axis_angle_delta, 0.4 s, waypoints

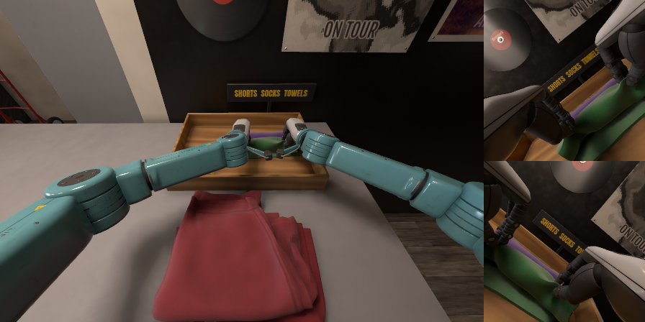R 725 -154 886, 51 9 -86, 86 0 51, 2, tips 15 32 125, 22 49 125, 3 49 127. L 719 -12 886, 51 -10 -85, -86 -1 -51, 0, tips 15 -35 124, 22 -47 125, 5 -46 125. Base. Head 0 43. Camera 186 0 1283, 73 0 -68, 0 -100 0

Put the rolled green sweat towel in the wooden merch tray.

right position: -2.3 0.1 -1.5; rotation: 0.15 -0.99 0.03 0.5; gripper: 0.0; thumb: 0.5 3.8 -1.7; index: -0.4 -2.3 -1.2; middle: 0.2 -1.4 -0.8
left position: -2.2 0.1 -1.6; rotation: 0.36 0.93 0.00 0.1; thumb: 0.4 -3.2 -1.5; index: -0.4 2.1 -1.1; middle: 0.0 1.1 -0.6
